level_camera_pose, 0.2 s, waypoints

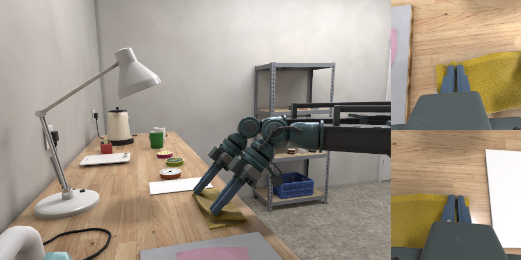R 1 286 699, -65 75 -11, -17 -1 99, 3. L 44 286 575, -65 75 -12, -19 -1 98, 3. Camera 1228, 0 15 99, 100 2 0
R500571425435575489483499599003 L511571394435575488481499598003

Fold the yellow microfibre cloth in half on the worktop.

R500571425435575489483499599030 L511571393435575488481499598030
